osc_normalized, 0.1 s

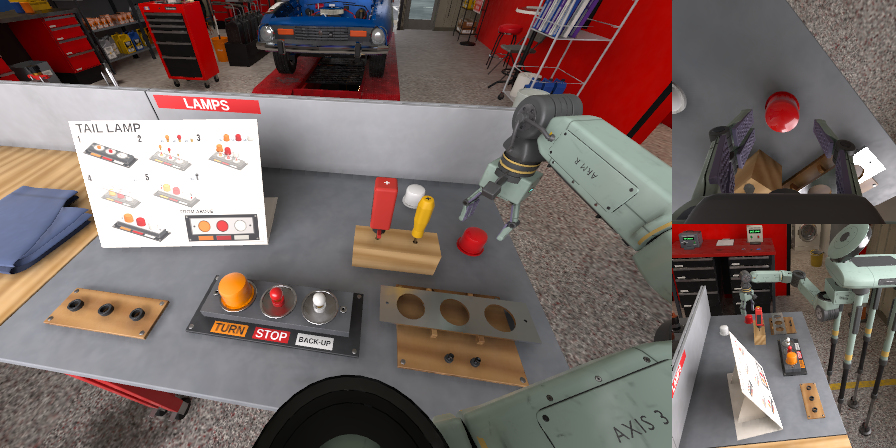R 704 -277 88, -1 0 -100, -72 -70 1, 76. Base. Head 8 45. Camera 237 11 509, 70 9 -71, 13 -99 0

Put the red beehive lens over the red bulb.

[0.000, 0.000, 0.000, 0.000, 0.000, 0.000, -0.26, 0.000, 0.000, 0.000, 0.000, 0.000]
